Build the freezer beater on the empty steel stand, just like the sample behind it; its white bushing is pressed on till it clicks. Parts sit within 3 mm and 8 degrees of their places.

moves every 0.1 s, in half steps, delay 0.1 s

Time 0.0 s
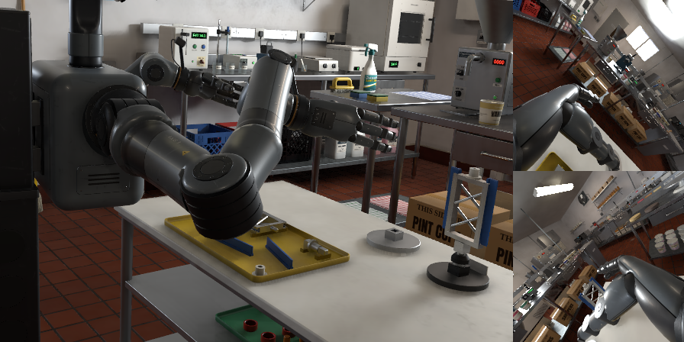C514 R554548545563526573575504434096t517487622i529606624m506607625r482607621e492559443 L490551657591519462467478408096t517513622i529394624m506393625r482393621e369593652

hold
R500496500 L500496500
R500484500e500484500 L500484500e500484500
R500468500e500468500 L500468500e498468499
R500454500e500456500 L498454499e500456500
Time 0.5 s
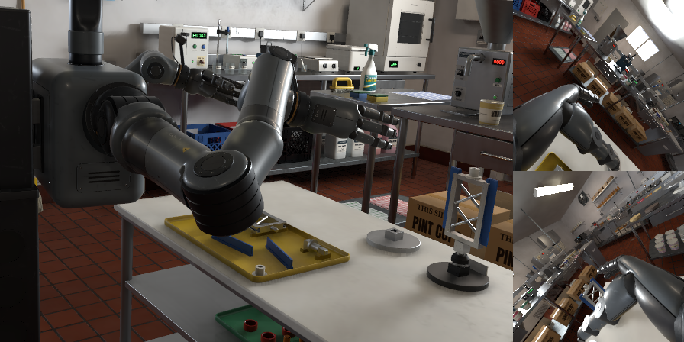C514 R554545545563526573575504434096t517487622i529606624m506607625r482607621e492555444 L490547657591519462467478408096t517513622i529394624m506393625r482393621e369589653

R498446499e502452501 L498448499e504452505
R500448500e502454501 L500448500e503452507
R500456500e502458501 L502456501e501456503
R500462500e500460500 L500462500e499460497
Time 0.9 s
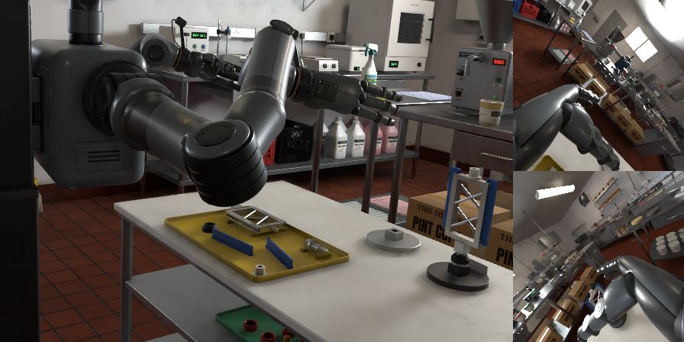C514 R554534545563526573575504434096t517487622i529606624m506607625r482607621e492546444 L490537657591519462467478408096t517513622i529394624m506393625r482393621e369579654

R500460500e498458499 L500460500e499460497
R500458500e500456500 L500456500e500458500
R500458500e500458500 L500458500e500458500
R500460500e498460499 L500460500e498460499
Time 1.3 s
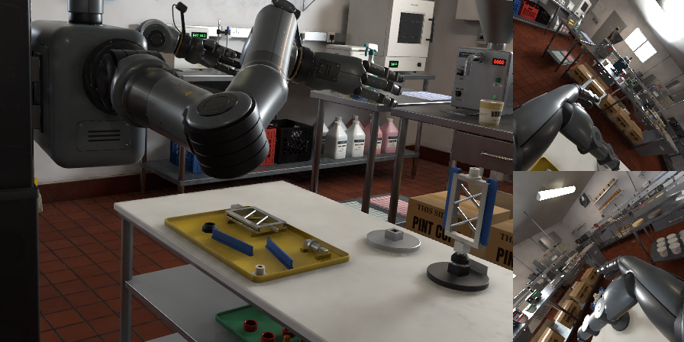C514 R554525545563526573575504434096t517487622i529606624m506607625r482607621e492536444 L490528657591519462467478408096t517513622i529394624m506393625r482393621e369570653

R500468500e497462498 L500468500e495464492
R500482500e497476498 L500482500e495476492
hold
hold
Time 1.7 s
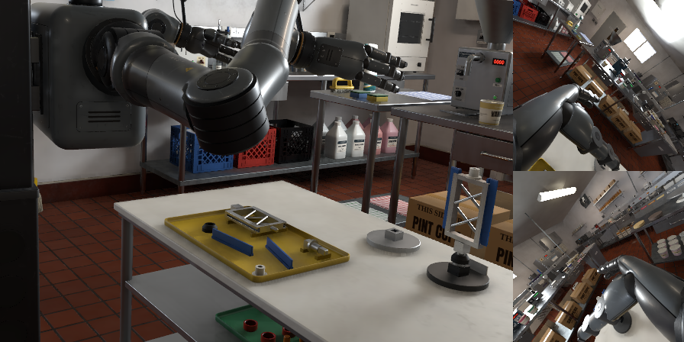C514 R554521545563526573575504434096t517487622i529606624m506607625r482607621e492531443 L490523657591519462467478408096t517513622i529394624m506393625r482393621e369565652

L500500500
R500498500
hold
B499500497
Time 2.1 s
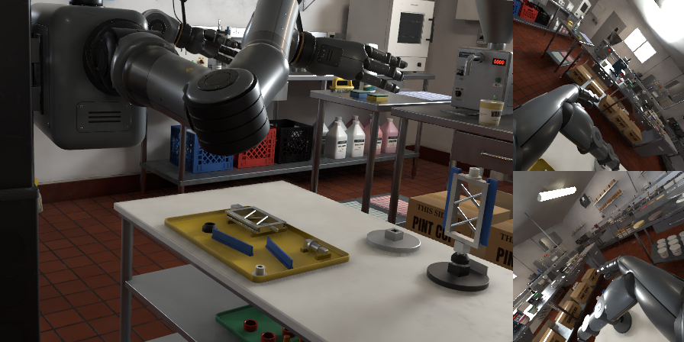C514 R554520545563526573575504434096t517487622i529606624m506607625r482607621e492531444 L490523657591519462467478408096t517513622i529394624m506393625r482393621e369565652

B498500489
B496500476
R499500497 L501498498 B494500463
R499500494 L500498496 B492500453
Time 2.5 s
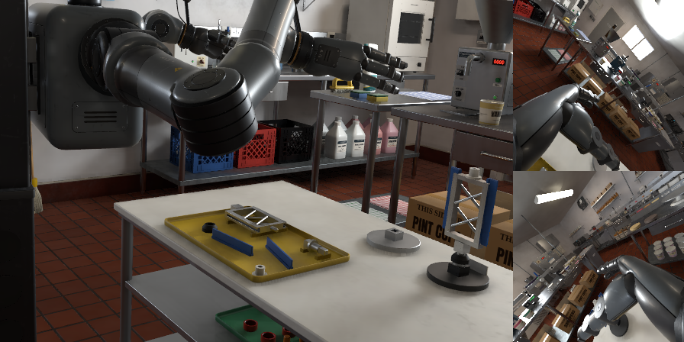C514 R553521536568526569571504429096t517487622i529606624m506607625r482607621e484531438 L495523652588519457461478411096t517513622i529394623m506393625r482393621e374565654

Re497494498 L500498496 B491501444
B489501437
B488501430
R498498499 B487501426
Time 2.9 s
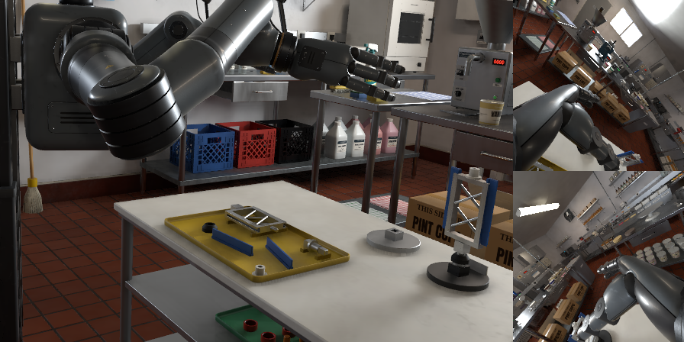C514 R546521511578526558559504419096t517487622i529606624m506607625r482607621e466531427 L508523634580519444448478418096t517513622i529394623m506393625r482393621e386565656

L499498497 B487501422
R499500497 B486501421
B486501421
B487501424
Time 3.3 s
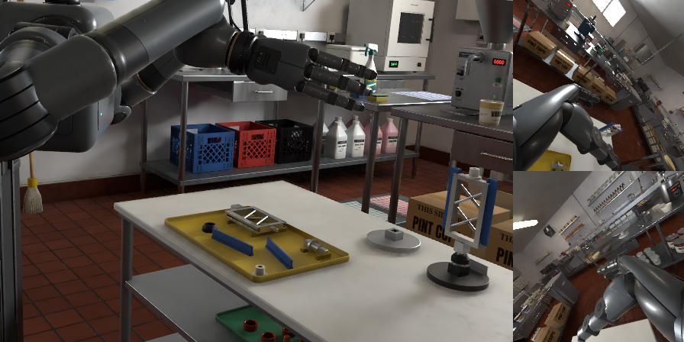C514 R527521474590526536536504407096t517487622i529606624m506607625r482607621e424531413 L522523603563519425428478434096t517513622i529394623m506393625r482393621e412565655

B488501427
B488501433
B489501441
L499500502 B491501450
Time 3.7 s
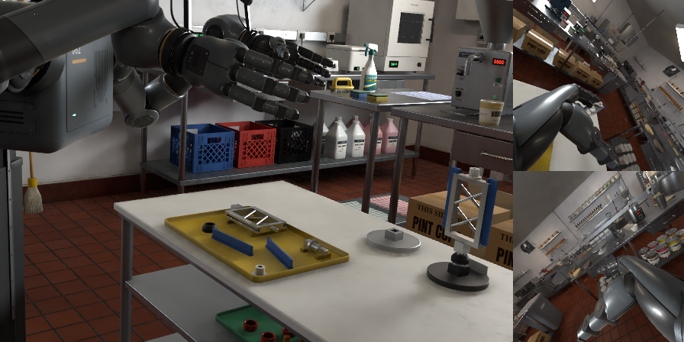C514 R506521449595526517516504401096t517487622i529606623m506607625r482607621e393531410 L527523576546519414416478450096t517513622i529394623m506393625r482393621e430565650

R501500503 B493501459
R502500504 B495500470
L502500504 B497500481
R503500502
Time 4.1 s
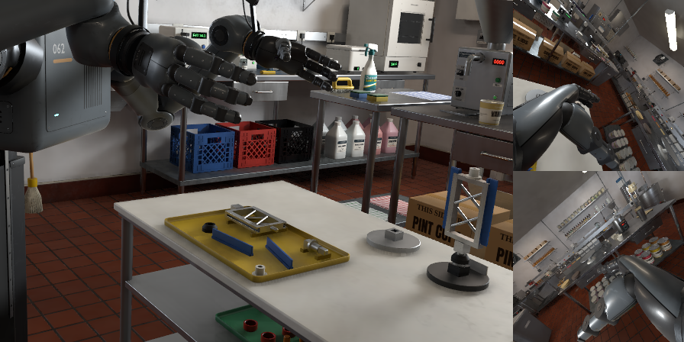C514 R494520439596526507506504400096t517487622i529606623m506607625r482607621e378531411 L528523564538519409412478458096t517513622i529394623m506393625r482393621e438565646

R503500502
L501502503
hold
hold
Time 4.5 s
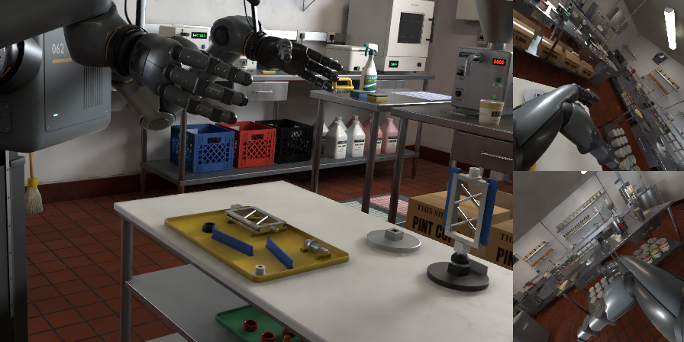C514 R494521440596526507506504400096t517487622i529606623m506607625r482607621e378530411 L528523564538519409412478459096t517513622i529394623m506393625r482393621e438565646

hold
hold
Lm500507500r500502500
Lm500533495r502520501
Lm500555474r504551488
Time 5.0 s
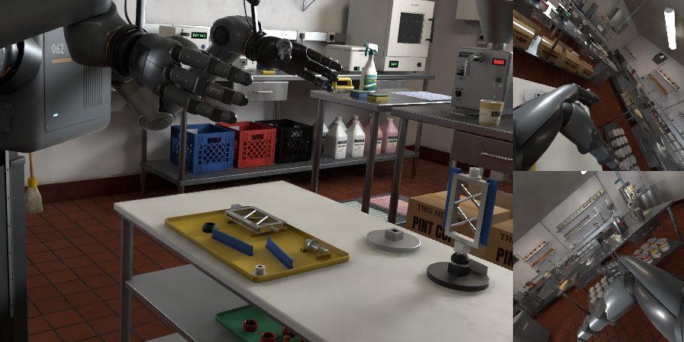C514 R494521440596526507506504400096t517487622i529606623m506607625r482607621e378530411 L528523564538519409412478459096t517513622i529394623m506398625r482395621e438565646

Li500501500m500551458r505562459
Lm500528461r503543450
hold
Lm500503492
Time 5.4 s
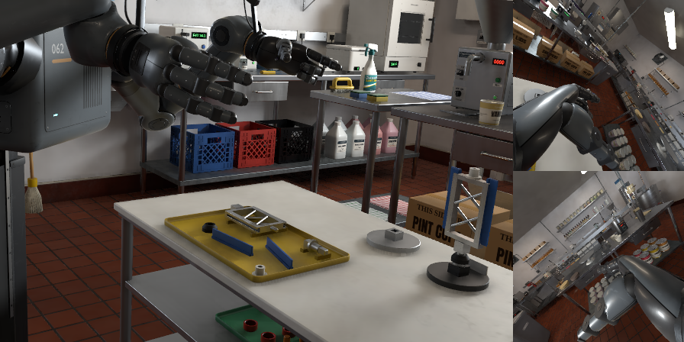C514 R494521440596526507506504400096t517487622i529606623m506607625r482607621e378530411 L528523564538519409412478459071t517513622i529395624m506455582r487460578e438565646

Lm500501495r500500494
L501502498t500497501i499508502m500500496r500499495
L509518487505504508500t500492502i499513502
L518534471508506517500t500489502i499515501
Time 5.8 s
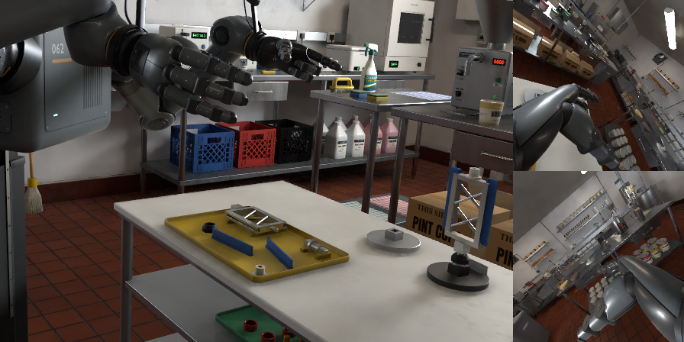C514 R494521440596526507506504400096t517487622i529606623m506607625r482607621e378530411 L528524564537520409412477459067t517512622i528400625m506456575r487460568e439564646

L527550455513508525500t500490501i499511500
L531560449515510529500t500489500i499510500
L526564448518512531500t500490500i499511500
L521564449521512530500t500490500i499511500e570472481
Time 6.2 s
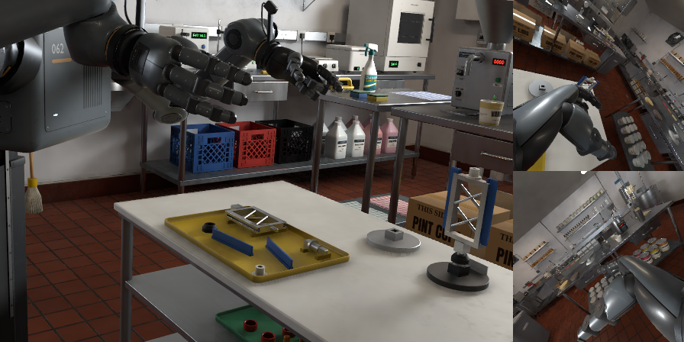C514 R494521440596526507506504400096t517487622i529606623m506607625r482607621e378530411 L533536554526534410414465462045t517497624i527415625m506456575r487460567e453557646

L513560451525512528500t500490500i500504500e568478472
L508558455526512526500t500491500i500505500
L504558460527510525500t500492500
L500558467527510525500t500501499i500506499
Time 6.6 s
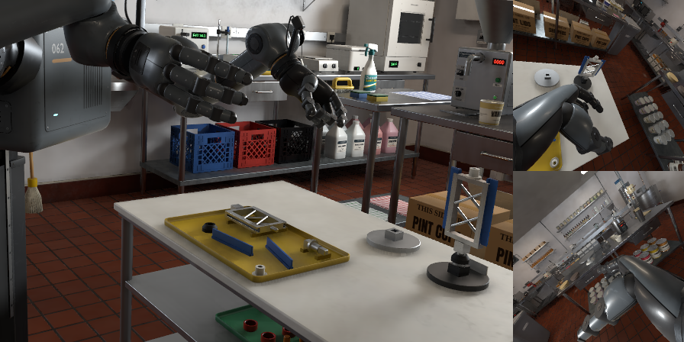C514 R494521440596526507506504400096t517487622i529606623m506607625r482607621e378530411 L535550544509554416420455462029t517486624i526424625m506456575r487460567e466553639

L496556473529510521500t501490498i499514497m500500498r500500498
L494554480530510520500t500498500i500499500m500500501r500500501
L494552487531508518500t500493500i500503500m500500499r500500499
L493554493534506517500t499502500i501492501m500500501r500500501
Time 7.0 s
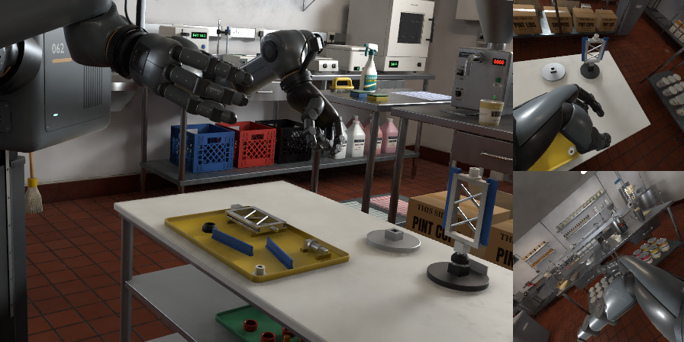C514 R494521440596526507506504400096t517487622i529606623m506607625r482607621e378530411 L534563539494571430424451457020t518480623i526431624m506456575r487460566e475549632

L494554501535506516500t499502500e532494466
L496552507533506515500
L496550514535506513500i500499500
L496550521536506511500
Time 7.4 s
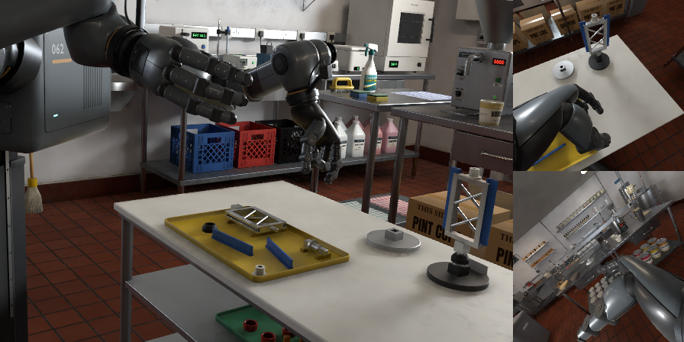C514 R494521439596526507506504400096t517487622i529606623m506607625r482607621e378530411 L533575540482585451427455448024t517482623i526426625m506456575r487460567e481548626

L497550527537504509500
L500550533537502509500e518482483
L504550538538502508500e519468489
L507550545537500505500e521458490
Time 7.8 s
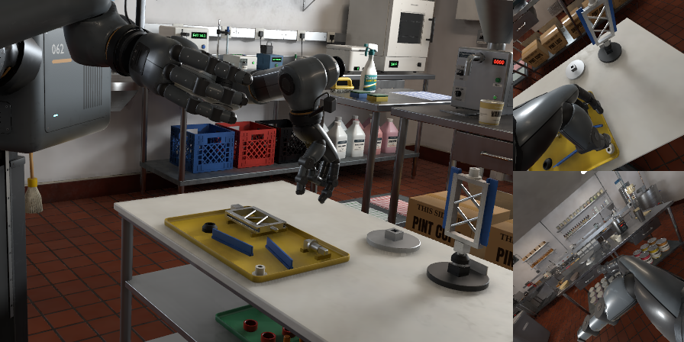C514 R494521440596526507506504400096t517487622i529606623m506607625r482607621e378530411 L532586548475594476429465439024t517482623i526426625m506456575r487460567e485543622

L508548550537500505500e519460489
L510548554537498505500e517470485
L512548555538498503500e517474480
L512550558538498501500e518476476
